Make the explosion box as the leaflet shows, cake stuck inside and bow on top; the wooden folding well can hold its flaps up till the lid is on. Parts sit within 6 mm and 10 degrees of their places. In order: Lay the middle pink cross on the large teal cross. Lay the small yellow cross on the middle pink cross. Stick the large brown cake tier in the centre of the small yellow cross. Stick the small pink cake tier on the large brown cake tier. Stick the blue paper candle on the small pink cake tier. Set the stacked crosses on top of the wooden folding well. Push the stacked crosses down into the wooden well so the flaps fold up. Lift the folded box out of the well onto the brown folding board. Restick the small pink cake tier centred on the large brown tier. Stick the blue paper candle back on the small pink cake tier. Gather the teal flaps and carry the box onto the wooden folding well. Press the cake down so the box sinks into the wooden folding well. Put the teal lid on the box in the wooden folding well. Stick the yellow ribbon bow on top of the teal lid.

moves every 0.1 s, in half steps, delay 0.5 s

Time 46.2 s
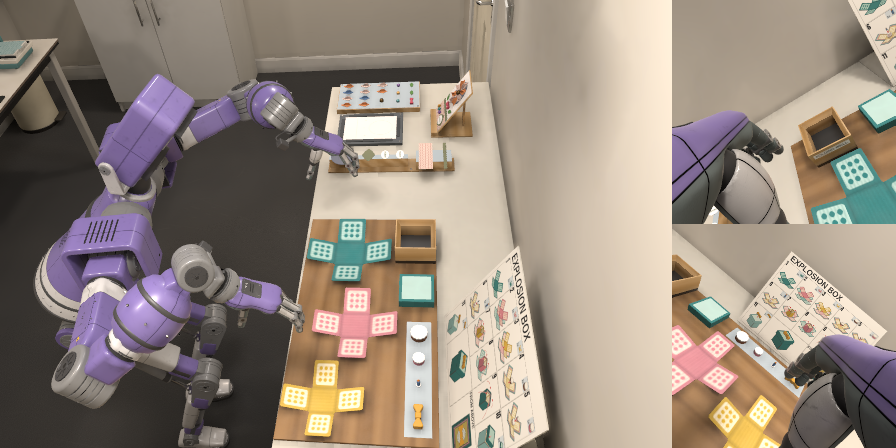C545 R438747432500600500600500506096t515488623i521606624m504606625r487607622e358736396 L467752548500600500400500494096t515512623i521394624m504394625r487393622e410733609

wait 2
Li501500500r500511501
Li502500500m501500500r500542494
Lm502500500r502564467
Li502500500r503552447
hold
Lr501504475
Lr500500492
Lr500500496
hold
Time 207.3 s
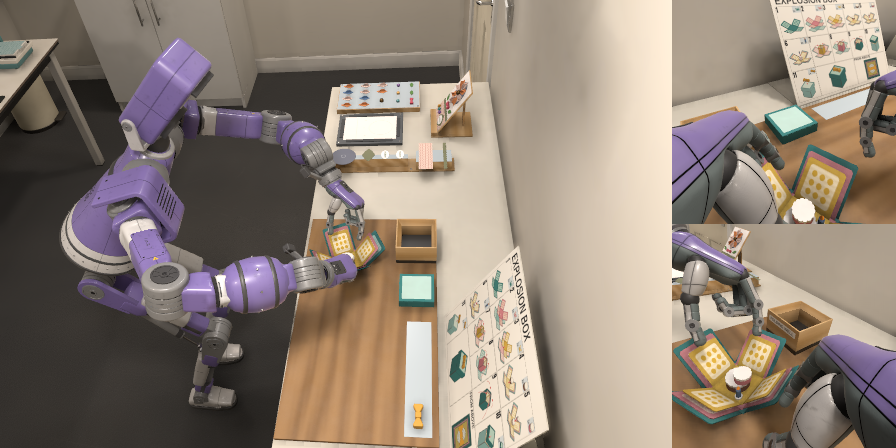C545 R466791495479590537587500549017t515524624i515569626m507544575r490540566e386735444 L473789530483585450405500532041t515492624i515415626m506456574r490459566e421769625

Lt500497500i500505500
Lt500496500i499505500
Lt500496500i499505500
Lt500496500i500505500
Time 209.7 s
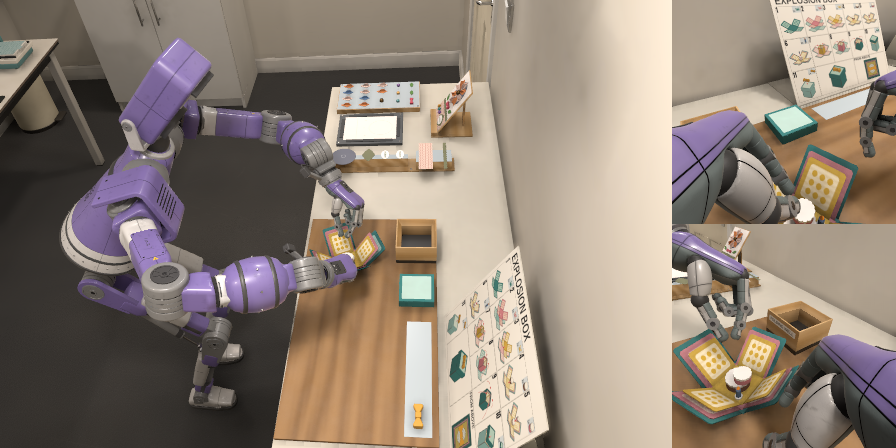C545 R466791495479590537587500549017t515524624i515569626m507544575r490540566e386735444 L473790530483585450405500532000t515462624i517448624m506456573r490459565e421769625

hold
L500502500
hold
hold
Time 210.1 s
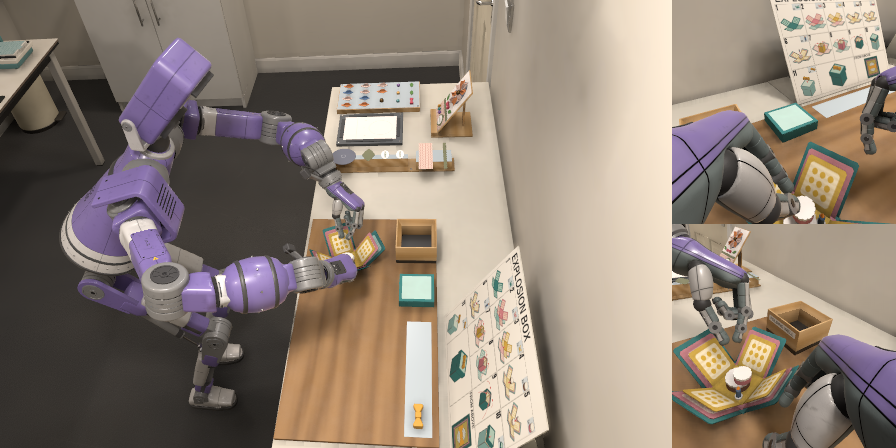C545 R466791495479590537587500549017t515524624i515569626m507544575r490540566e386735444 L473791530483585450405500532000t515463624i516444625m506456574r490460566e421770625

hold
R500500504500504500500t500495500i500505500 L500510500e499498503
R502500511497508499500t500493500i500507500 L500522500
R506502522497516499500 L500532500
R511504533497524499500 L500538500
R513504541497532499500e506482506 L500534500
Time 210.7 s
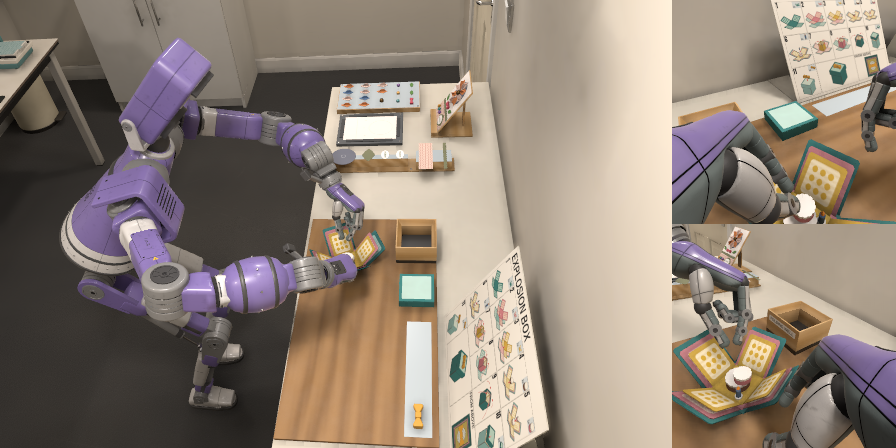C545 R466791495479590537587500549017t515524624i515569626m507544575r490540566e386735444 L473792530483585450405500532000t515463624i516444625m506456574r490460566e421770625

R513502546497536499500e511476510 L498526501
R513502548497536499500 L498514501
R514502550497536499500
R513502548497536499500
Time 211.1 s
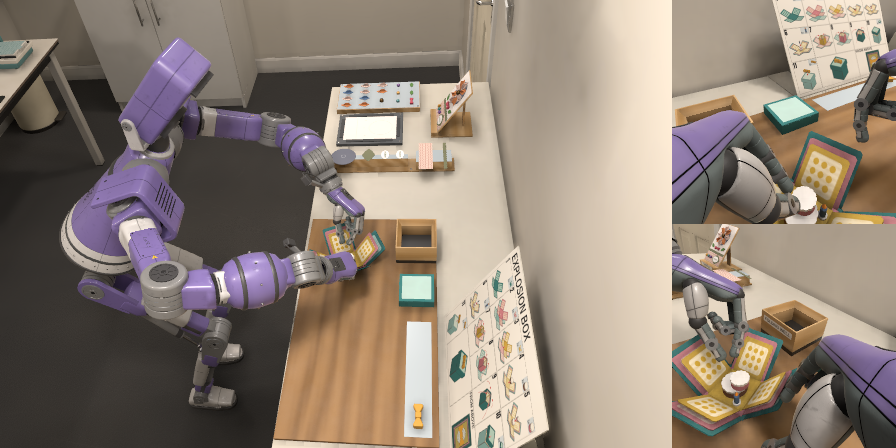C545 R467792499484591538592500539027t515518624i515576626m507544575r490540566e386733444 L473798530483585450405500532000t515463624i516444625m506456574r490460566e420773626

R512504547497536499500
R511510545499530498500
R510518543499522498500
R506520534500512500500
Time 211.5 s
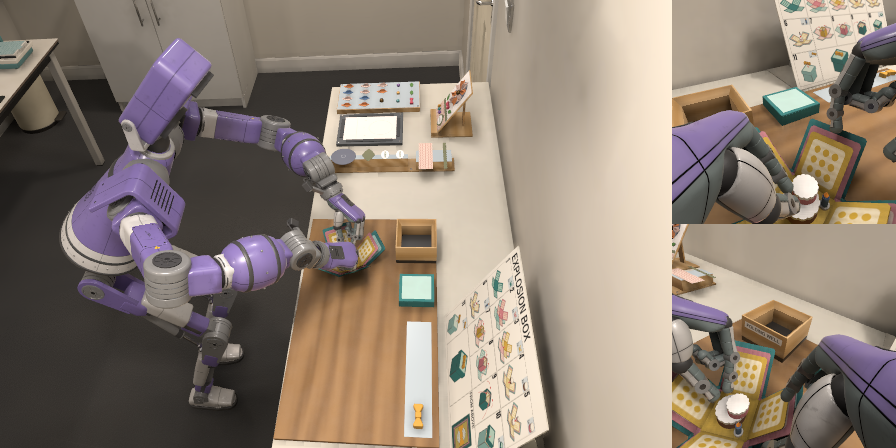C545 R471792510494592539599501513027t515517624i515576626m507544575r490540566e390725448 L473802530483585450405500532000t515463624i516444625m506456574r490460566e419775626

R503518524
R500512512
hold
hold
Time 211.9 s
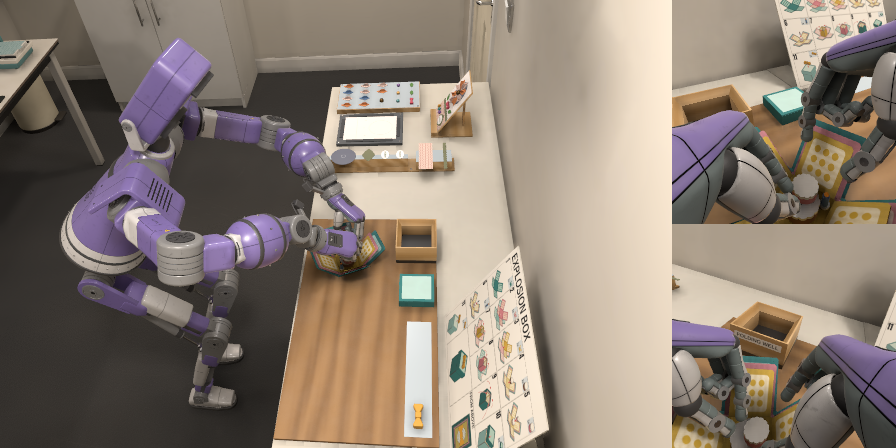C545 R473795519503593537600500492027t515517624i515576626m507544575r490540566e398721454 L473802530483585450405500532000t515463624i516444625m506456574r490460566e419775626

hold
R499510498 L501506502
R499518498 L504510502
R500526500 L504514502
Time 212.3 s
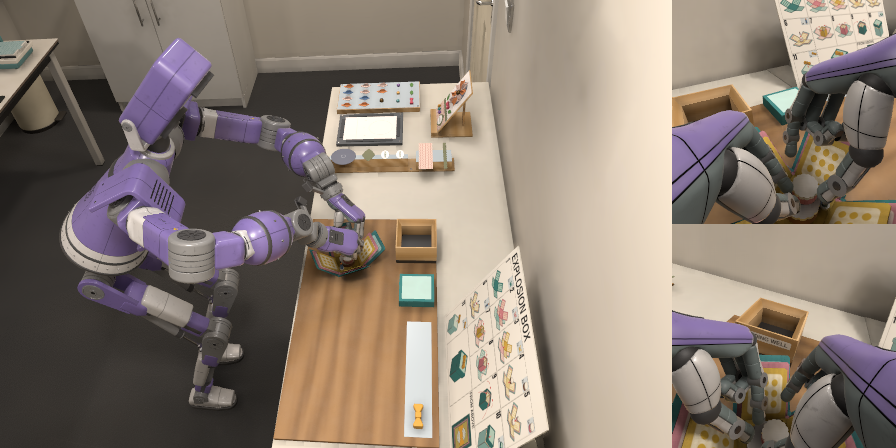C545 R473797523503593538600500490027t515517624i515576626m507544575r490540566e400723456 L473802530483585450405500532000t515463624i516444625m506456574r490460566e419775626

R500530500 L500516500
R500528500 L498516501
R500522500 L500516500
R500512500 L500514500
L500516500
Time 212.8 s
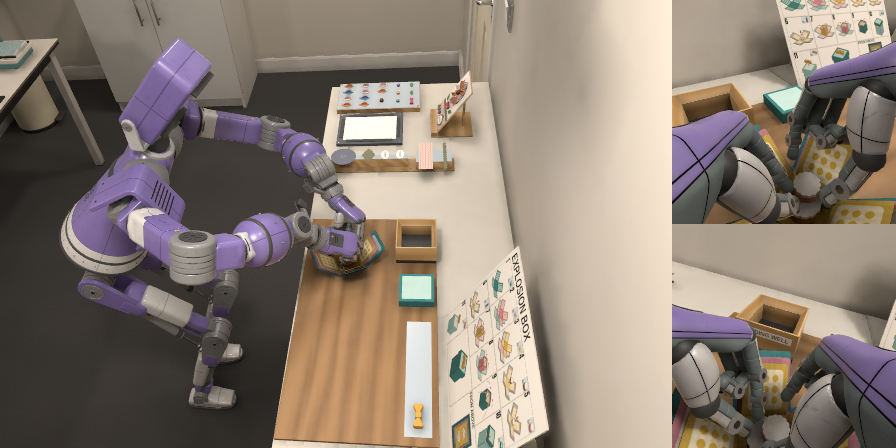C545 R473801522503593538600500490027t515517624i515576626m507544575r490540566e401725456 L473803530483585450405500532000t515463624i516444625m506456574r490460566e418775626

L498516501
Li500498501
L497514502502500503500i500497502
Li499497502
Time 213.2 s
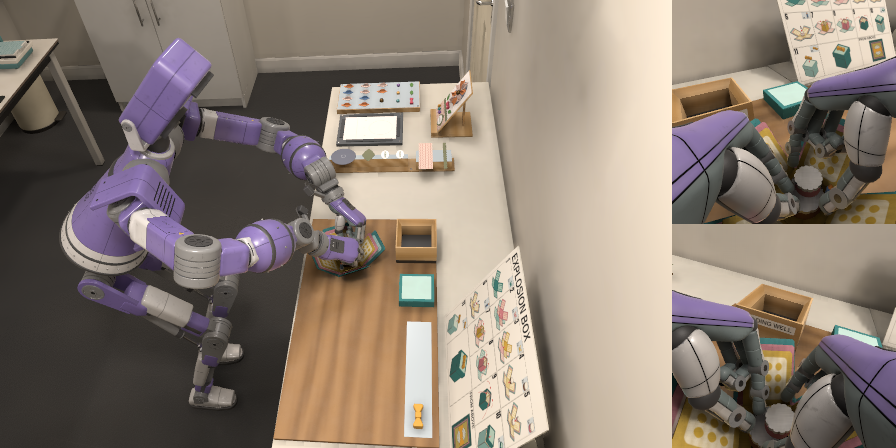C545 R473805523503593538600500490027t515517624i515576626m507544575r490540566e402728456 L473806530484585450405501532000t515463624i516445625m506456574r490460566e418777626

L497516499i499496502
L497516499
Li499495501
R502502499 Li498494501
R503502498 Li498493501
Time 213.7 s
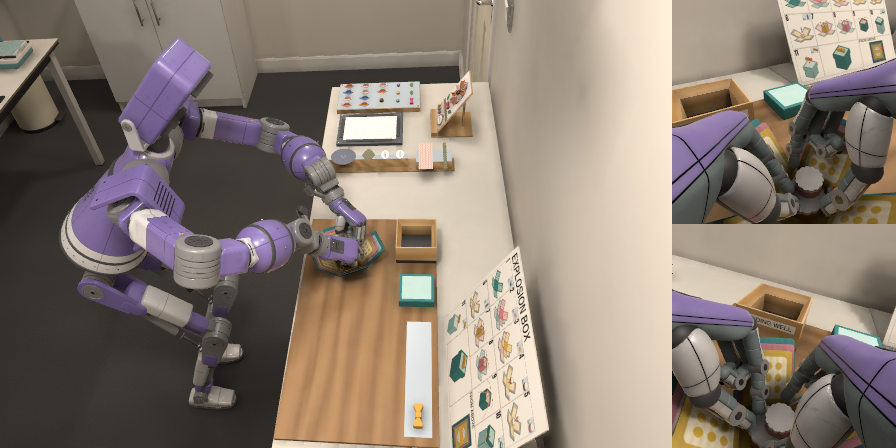C545 R473805523503593538600500490027t515517624i515576626m507544575r490540566e402728456 L473806530484585449405501532000t515463624i517446625m506456574r490460566e418777626

hold
Li498493501
hold
Li498493502
Li498493502
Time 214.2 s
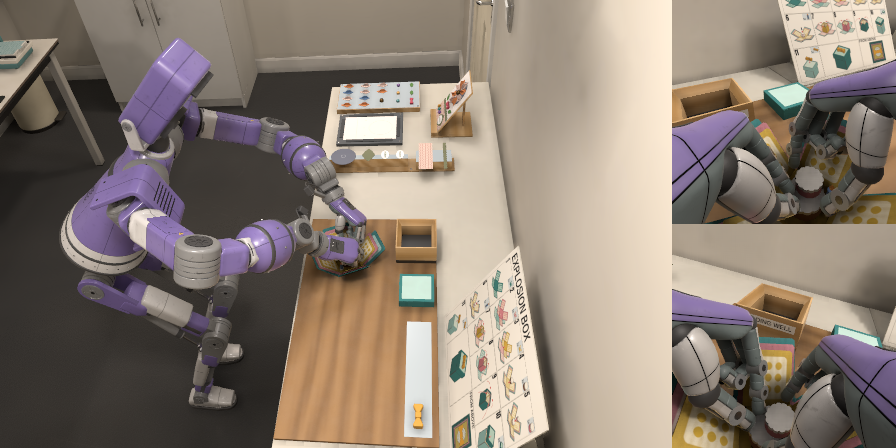C545 R473805522503593538600500490027t515517624i515576626m507544575r490540566e402728456 L473806530484585449405501532000t515463624i516446625m506456574r490460566e418777626

hold
Rt500504500i500496500 Li498492502
Rt500509500i500491500
Rt500507500i500493500
Rt500506499i500494499m500500499r500500499
Rt500500501r500500501 Li498491502
Rt500503500i500495500r500500501
Rt500499500i500499500
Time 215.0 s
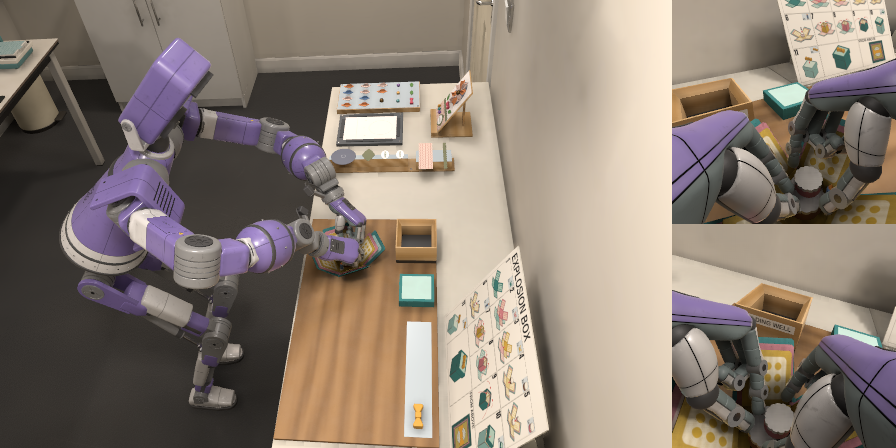C545 R473805522503593538600500490024t515519624i515574626m507544575r490540566e402728456 L473806530484585449405501532000t515463624i516445625m506456574r490460566e418777626

Rt500505499i500495499m500500499r500500498
Rt501509498i501491497m500500497r500500497 Li498491502
Rt501510497i501490497
Rt501511497i502490497m500500497r500500497 Li498490502
R503496501m500500497r500500497
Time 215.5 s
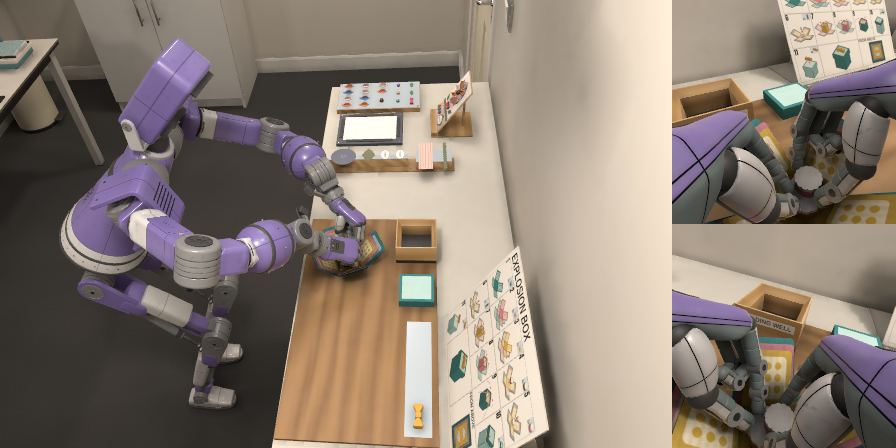C545 R473805522503593538600500490015t515525624i515566625m507544574r490540567e402728456 L473806530484585449405501532000t515463624i516445625m506456574r490460566e418777626

R503492501m500500497
R502490499i501490498m500500497r500500497
R502492499m500500497
R502492499 Li498490503
R500492500t501510498m500500497r500501497
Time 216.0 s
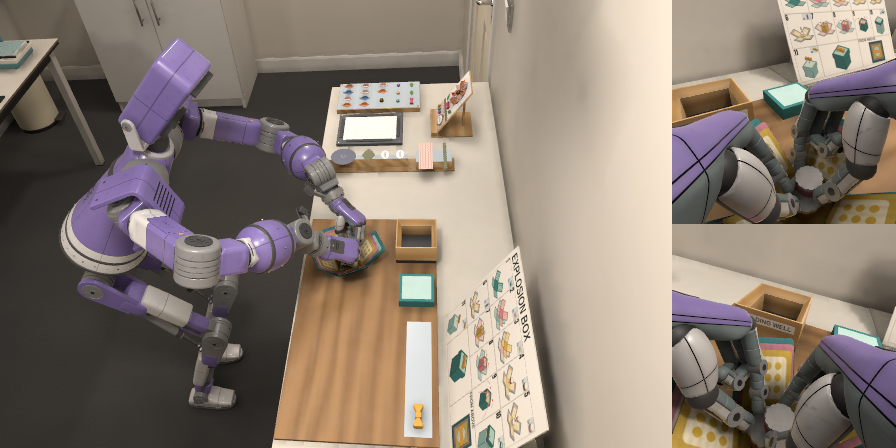C545 R473805522503593538600500490012t515527624i516564625m507544570r490540563e402728456 L473806530484585449405501532000t515463624i516445625m506456574r490460566e418777626

hold
hold
Rm500501498r500501499
hold
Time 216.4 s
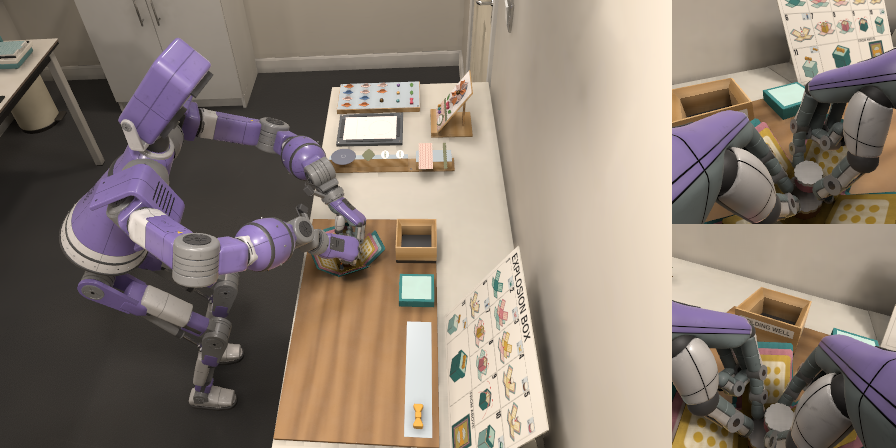C545 R474803522503593538600500490012t515527624i516564625m507544566r490540560e402726456 L473806530484585449405501532000t515463624i516445625m506456574r490460566e418777626

L500516500i498489502
Ri501490497r500501499 L500510500
L500504500
L499492505
L497482511i498492501
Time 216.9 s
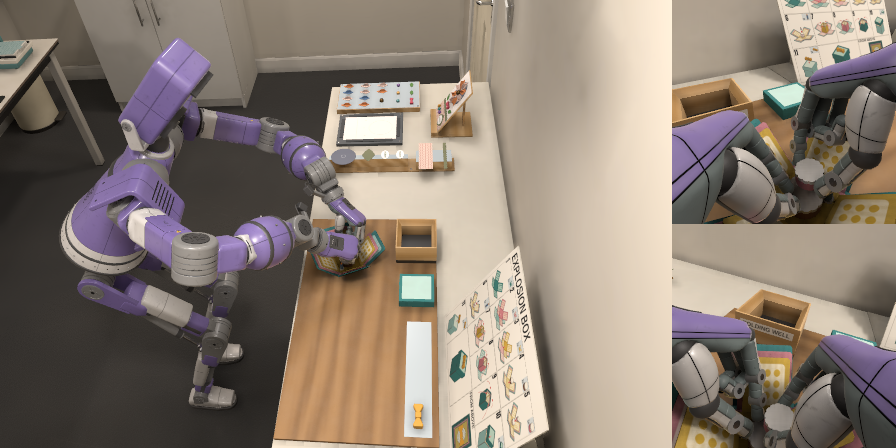C545 R473802522503593538600500490013t515527624i516564625m507545563r490542557e401726456 L473806530484585449405501532000t515463624i516445626m506456574r490460566e418777626

R500502504 L495468519i501504499
R498506508 L494464525i501508498e503478524
R496508509 L497468523i501508498
R495508508 L498480515i501505499
R496506505 L497490507
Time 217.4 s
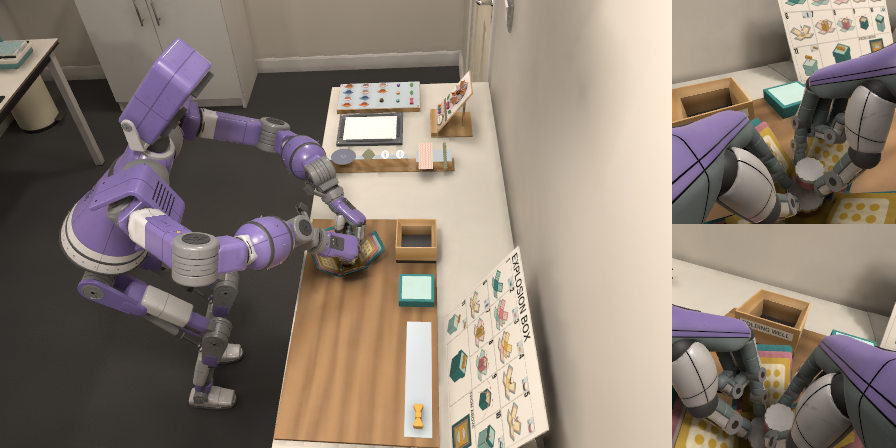C545 R474802522503593538600500490013t515527624i515564625m507545563r490543556e401726456 L473805531483585450405500532002t515463624i515435628m506456574r490460566e418776627

R499502503 L499496503
hold
hold
hold
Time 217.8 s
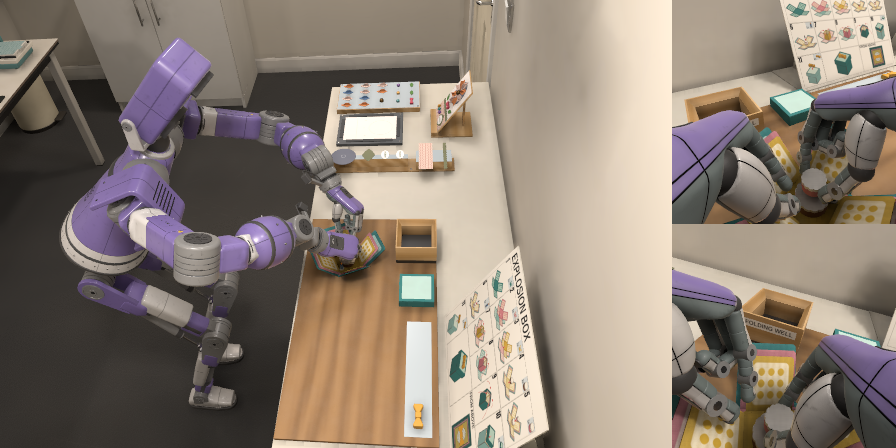C545 R473803524503593537600500490013t515527624i515564625m507545563r490543556e402727457 L472798536483585450405500532000t515463624i516442626m506456574r490460566e418773631

hold
R498500501
hold
hold
hold
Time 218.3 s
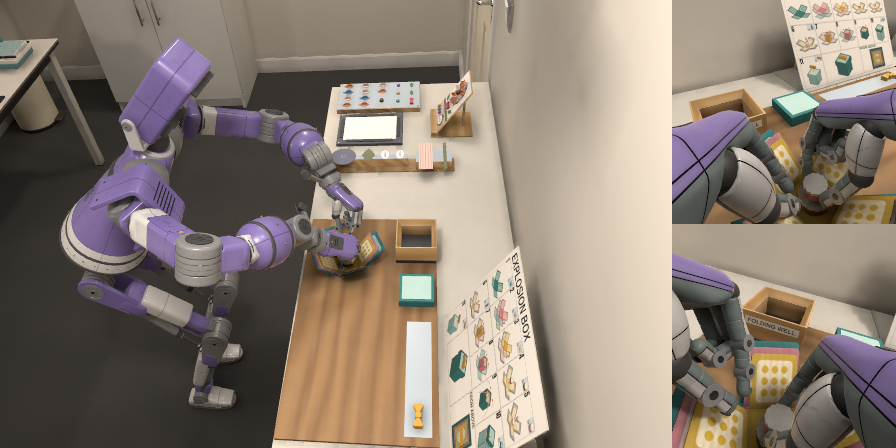C545 R473804524503593538600500490013t515527624i515564625m507545563r490543556e402727457 L472797536483585450405500532000t515463625i516444626m506456574r490460566e418772631

R501502497
R501506497
R502510499
R500512500
R500510500
R500510500
L500500500
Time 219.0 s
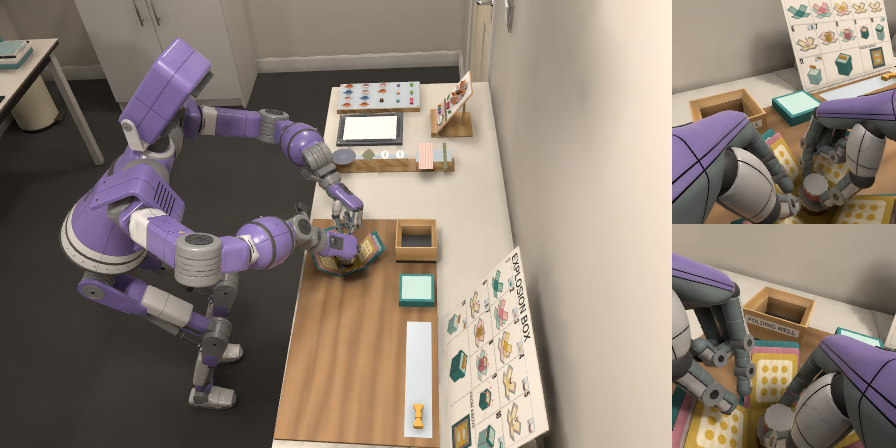C545 R473804524503593538600500490013t515527624i515564625m507545563r490543556e402727457 L472797536483585450405500532000t515463625i516444626m506456574r490460566e418772631

hold
hold
hold
R499504498
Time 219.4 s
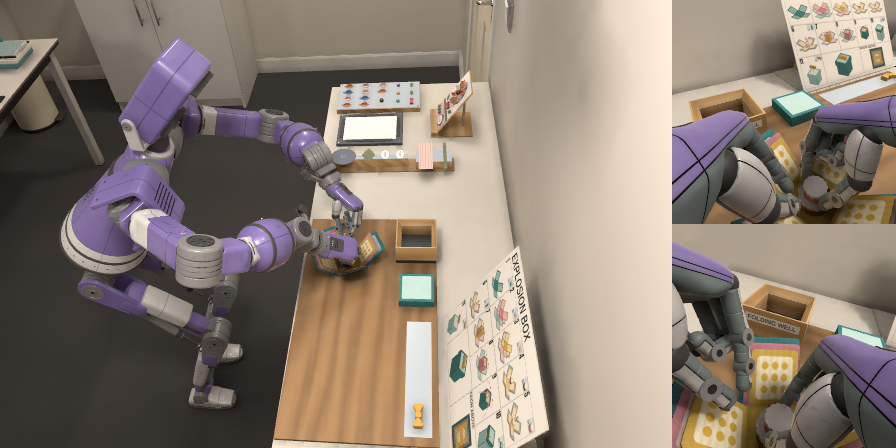C545 R473806524504593538600500490013t515526624i515564625m507545563r490543556e403728457 L472797536483585450405500532000t515463625i516444626m506456574r490460566e418772631

R500498500
R498496501
R499494503
hold
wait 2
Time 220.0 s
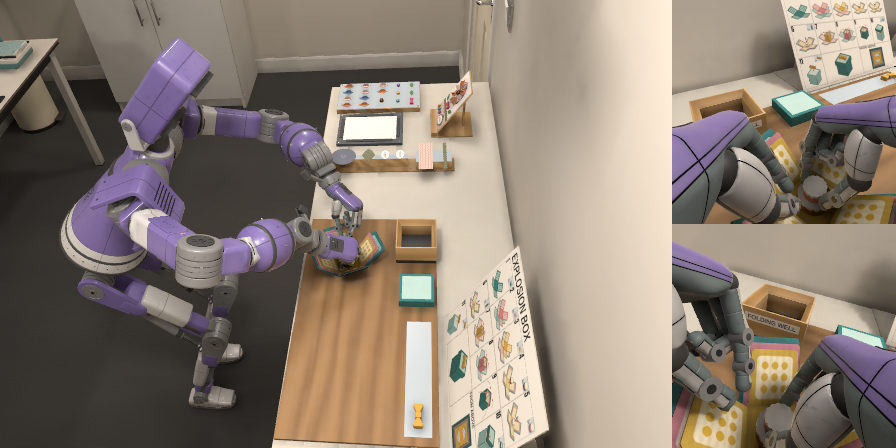C545 R473805524503593538600500490013t515526624i515564625m507545563r490543556e403728457 L472797536483585450405500532000t515463625i516444626m506456574r490460566e418772631

hold
Rt500511497
hold
R500502500
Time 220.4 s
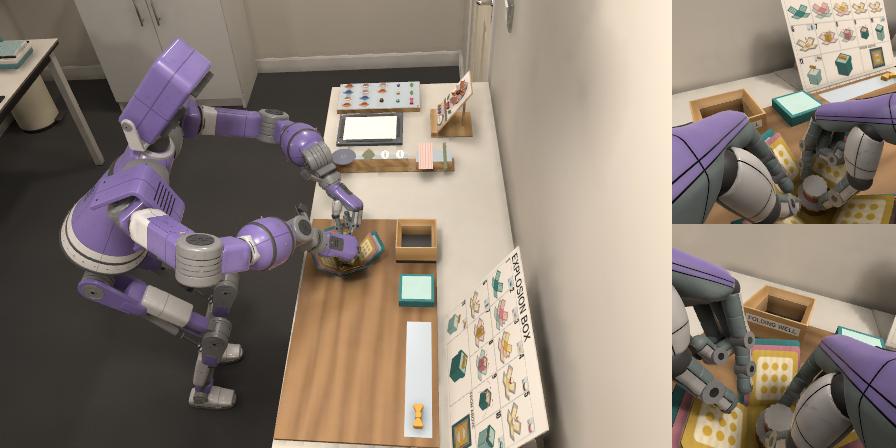C545 R473805524503593538600500490013t515526624i515564625m507545563r490543556e403727457 L472797536483585450405500532000t515463625i516444626m506456574r490460566e418772631

R500504500
R500506500
R500506500
hold
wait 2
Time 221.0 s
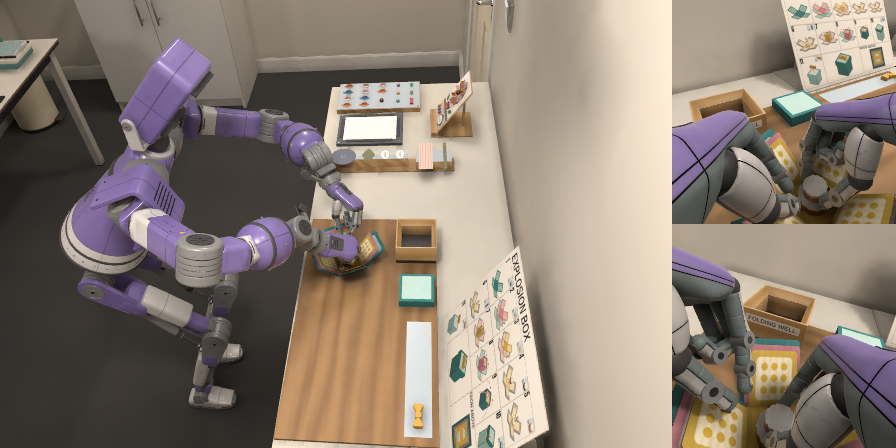C545 R473805524503593538600500490013t515527624i515564625m507545563r490543556e403728457 L472797536483585450405500532000t515463625i516444626m506456574r490460566e418772631

hold
hold
hold
hold
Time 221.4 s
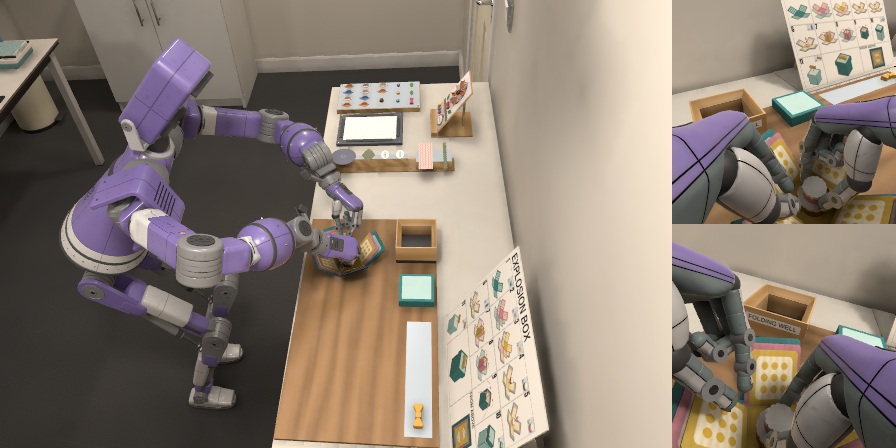C545 R473805524503593538600500490013t515526624i515564625m507545563r490543556e403728457 L472797536483585450405500532000t515463625i516444626m506456574r490460566e418772631

R500502500t500506499i501494499 Lt500505500i499495500
R500500500t500501500i500499500 Lt500510500i499490500
Rt500499500i500501500
R500500500t500498500i500502500
R500498500t500498500i500502500
Rt500497500i500503500
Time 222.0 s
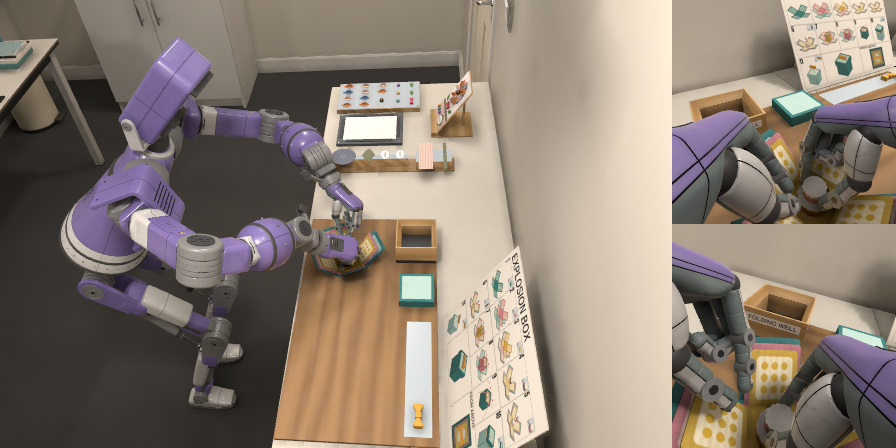C545 R473805524503593538600500490013t515526624i515564625m507545563r490543556e403728457 L472797536483585450405500532000t515463624i516444626m506456574r490460566e418772631

R500492500t500495500i500507500m500499504r500499503
R500484500m500498507r500498506
R500468493i500505500m499499509r500498508
R502452485r500498506
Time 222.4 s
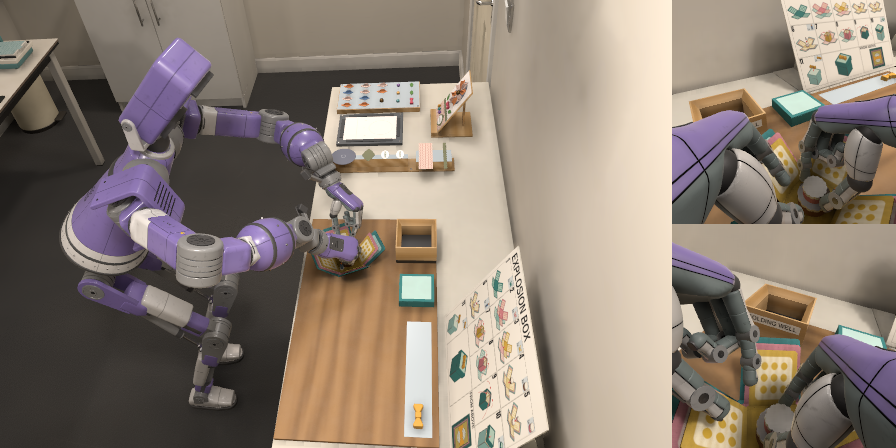C545 R473805524503593538600500490016t514524624i515566625m507545563r490543556e403728457 L472797536483585450405500532012t515472624i515434626m506456574r490460566e418772631

R502452473500494500500t501500500m500501505r500499504
R502462464500486500500m500500502r500500502
R495478454501476502500m500500502r500500502
R489490451503470501500e466498474
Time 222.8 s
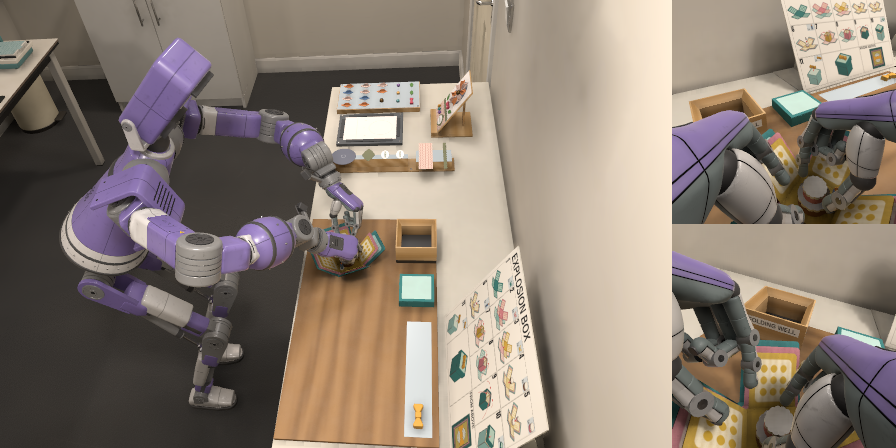C545 R473803524503593538600500490023t514520624i515573625m507543568r490541560e402725457 L472797536483585450405500532012t515473624i515434626m506456574r490460566e418772631

R488494449503466501500e463532462 L499492498
R487496447503464501500 L500484496502500499500
R485496448503462501500 L499486491508502498500
R485496448503462501500 L497492483515504493500
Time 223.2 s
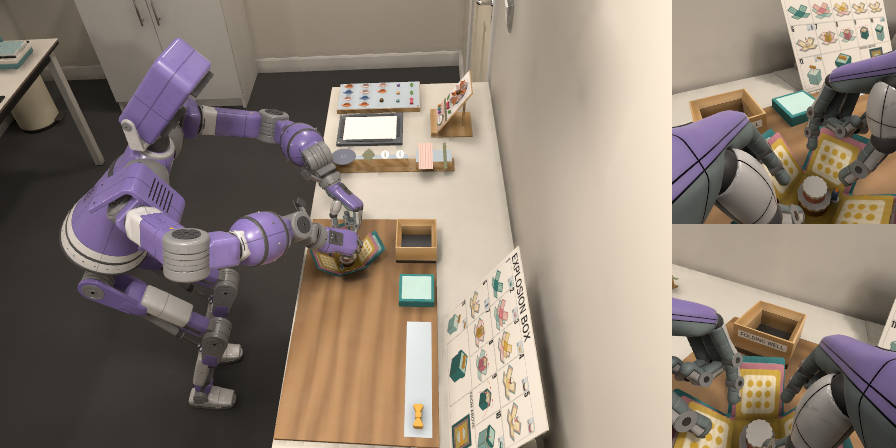C545 R473794518501593538600500498024t515520624i515574625m506543573r490540565e396719454 L472797536483585450405500532012t515473624i515434626m506456574r490460566e418772631

R486496450503464501500 L496496474521506492500
R487496454503468501500 L497496467526506489500
R490496468503476501500 L493498462529506487500
R493498481503486501500 L493498462529506487500
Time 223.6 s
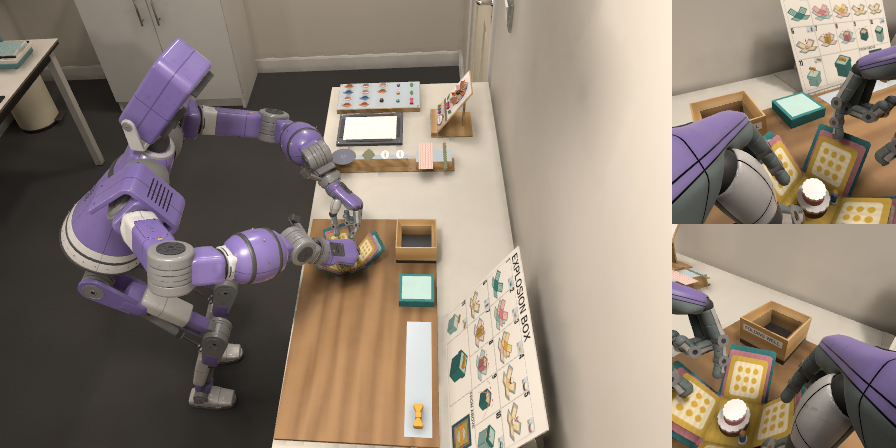C545 R470792507491592539598501522024t515520624i515574625m506543574r490540566e388728446 L472795536483586451405500532012t515473624i515434626m506456574r490460566e419771630

R497500490502492499500 L493496462531508489500
L494498464531508489500
L495498465528506488500
L496498470524506490500
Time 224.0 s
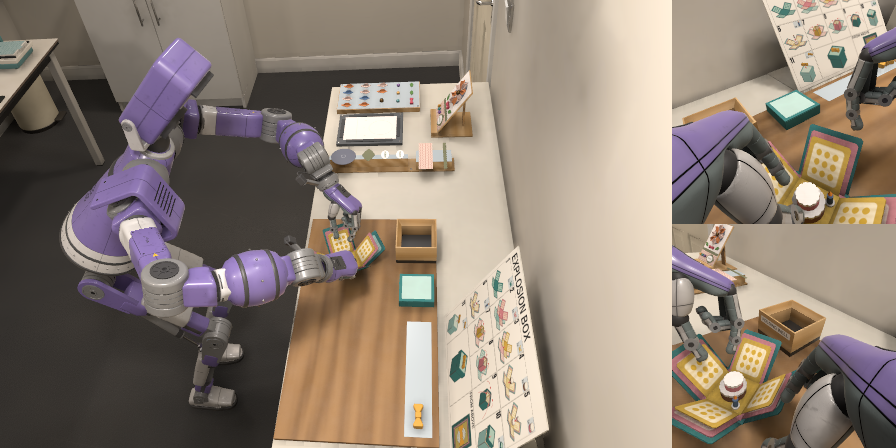C545 R467791496481591537589500545024t515520624i515574625m506543574r490540566e386734444 L471795530488593466407501536012t515473624i515434626m506456574r490460566e423766621

L496500477516504492500
L498500485511502496500e501482478
hold
hold
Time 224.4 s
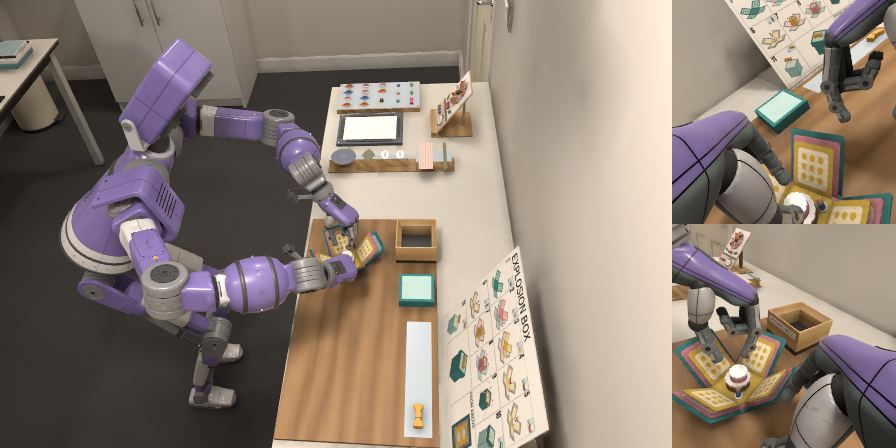C545 R466791495480590537587499549024t515520624i515574625m506543574r490540566e386735444 L470794523495599489409500541012t515473624i515434626m506456574r490460566e426759608

L500502500500500500500
hold
hold
hold
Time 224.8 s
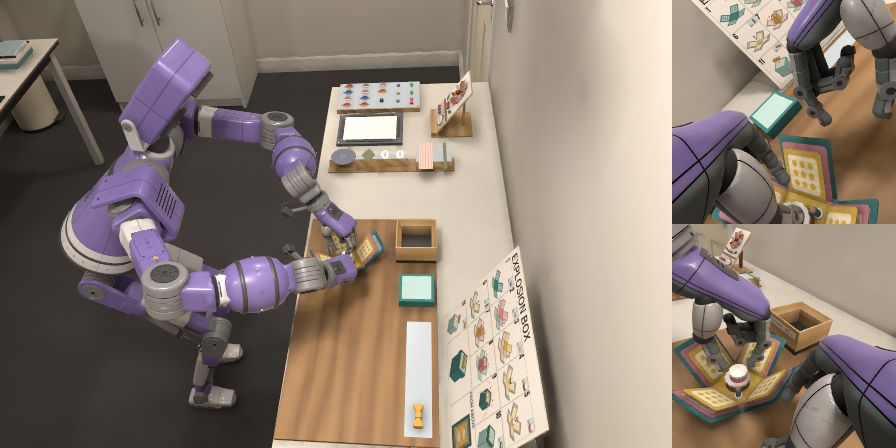C545 R466791495480591537587499549024t515520624i515574625m506543574r490540566e386734444 L470794520500600500410499543012t515473624i515434626m506456574r490460566e427755602

L497508499500502500500t500497499i500503499
L497518499t500492498i500507498m500500498r500500498
L496530498500504500500t500497499i500503499m500500499r500500499
L496536498500506500500t500494499i500506499m500500499r500500498
L497534499t501490497i502509497m500500497r500500497
L500528500t501488496i502512496
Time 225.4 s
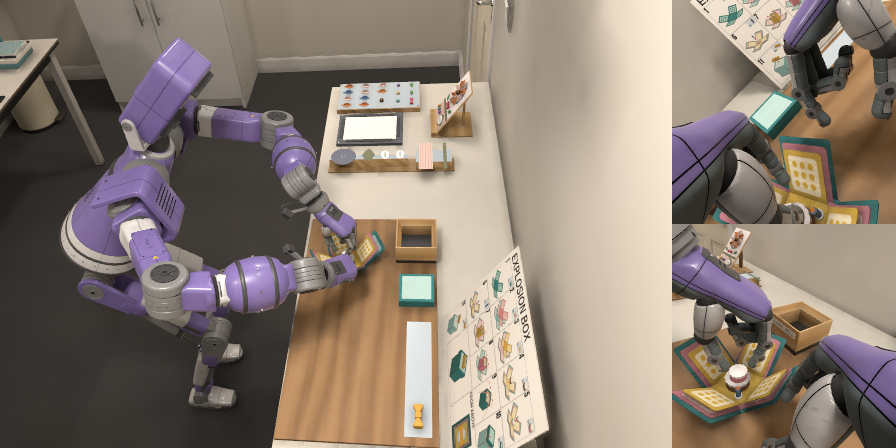C545 R466791495480591537587499549024t515520624i515574625m506543574r490540566e386734444 L470795519500600501410499544012t515472624i515435625m506456574r490460566e427756603

L500524500t499506502i499494502m500500502r500500502
L500522500m500500502
L500520500i498490503m500500502
L500518500m500500501r500500501
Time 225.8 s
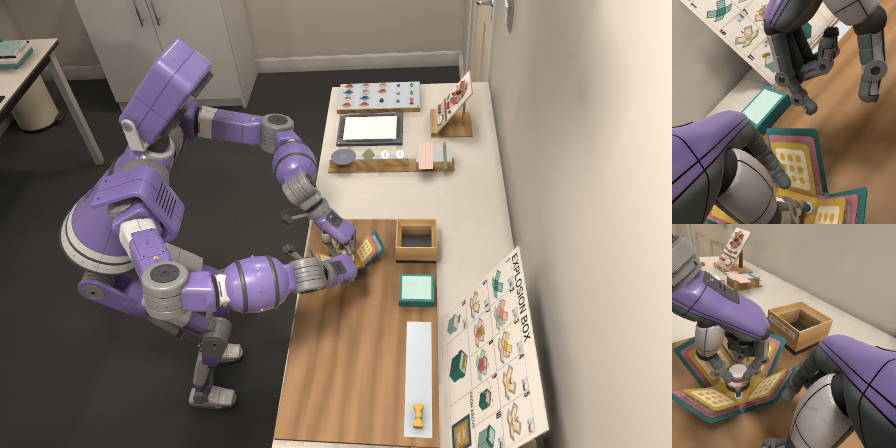C545 R466791495480591537587499549024t515520624i515574625m506543574r490540566e386734444 L469802519499600501412499547000t516464623i516442624m506456572r490459564e426760603

hold
L500504500
hold
hold
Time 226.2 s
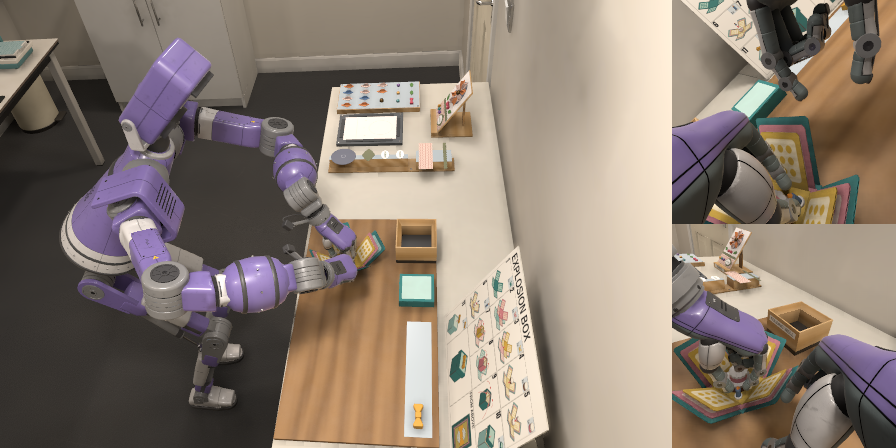C545 R466791495480591537587499549024t515520624i515574625m506543574r490540566e386734444 L469806519500600501412499547007t515469624i515438625m506456573r490460566e425762603

hold
hold
hold
hold
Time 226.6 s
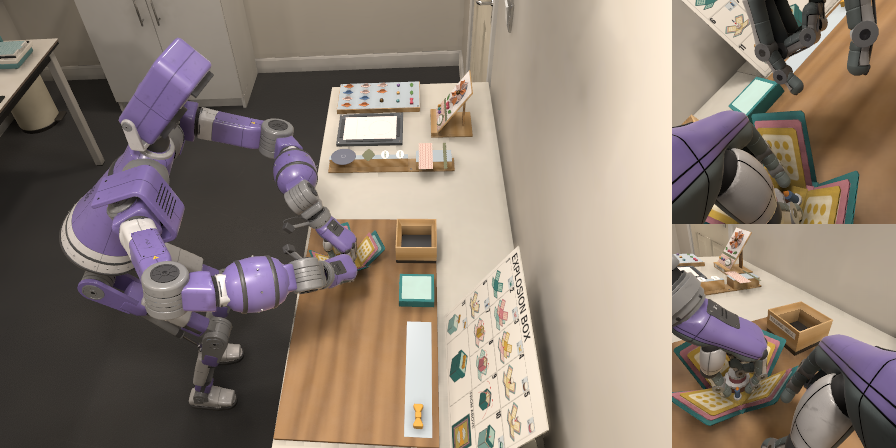C545 R466791495480591537587499549024t515520624i515574625m506543574r490540566e386734444 L469808519500600501412499547009t515470625i515436625m506456574r490460566e425763603

hold
Lt500494500i500505500
hold
Lt501494500i501505500
Lt500498499
